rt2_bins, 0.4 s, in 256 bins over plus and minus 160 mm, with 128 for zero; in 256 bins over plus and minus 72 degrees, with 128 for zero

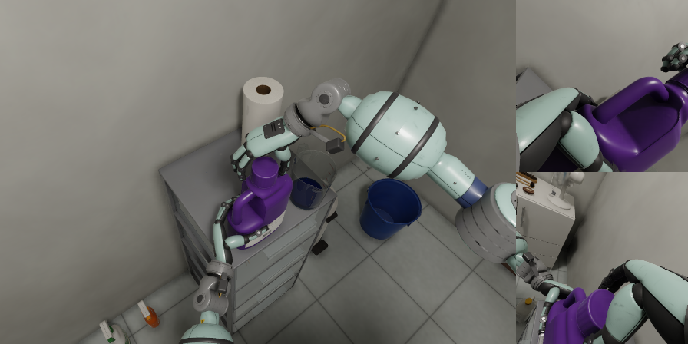R 517 269 269, 2 0 -100, -23 97 0, 69, tips 15 5 124, 24 89 126, 6 89 126, -10 40 66. L 503 285 104, 72 -68 10, -67 -73 -14, 83, tips 16 3 125, 21 -96 125, 5 -94 126, -12 -93 122. Camera 102 260 838, 59 2 -81, 13 -99 6

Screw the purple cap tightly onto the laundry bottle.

0 128 128 128 128 128 128 135 128 139 128 128 118 128 128 117 128 128 128 128 128 128 128 128 128 128 73 128 128 128 128 128 128 128 128 128 128 128 128
